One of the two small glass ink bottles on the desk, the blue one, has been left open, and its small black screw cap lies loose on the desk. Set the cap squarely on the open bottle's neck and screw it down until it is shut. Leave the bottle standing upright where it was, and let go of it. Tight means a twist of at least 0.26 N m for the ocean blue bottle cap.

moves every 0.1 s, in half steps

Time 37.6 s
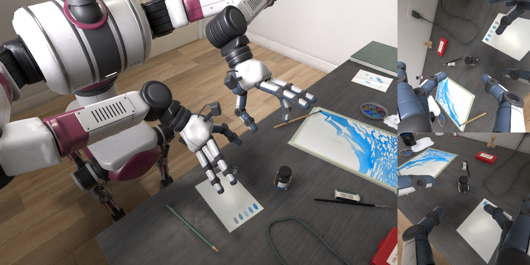C544 R520616350580556479480493402079t500451645i523603629m500547647r477602629e414568311 L539598358540571442432565532066t500543644i523398629m500459646r477398629e550554464

hold
hold
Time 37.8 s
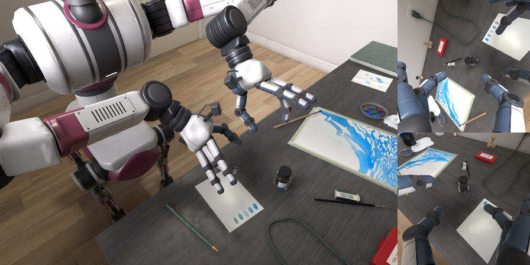C544 R520616350580556479480493402079t500451645i523603629m500547647r477602629e414568311 L539597358540571442432565532066t500543644i523398629m500459646r477398629e550554464

hold
hold
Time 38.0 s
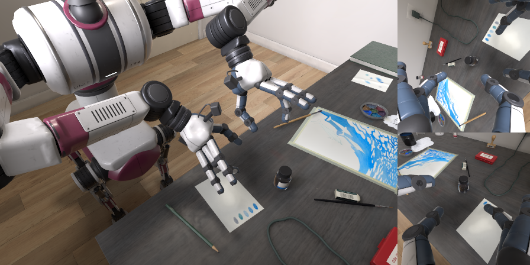C544 R520616350580556479480493402079t500451645i523603629m500547647r477602629e414568311 L539597358540571442432565532066t500543644i523398629m500459646r477398629e550554464

done
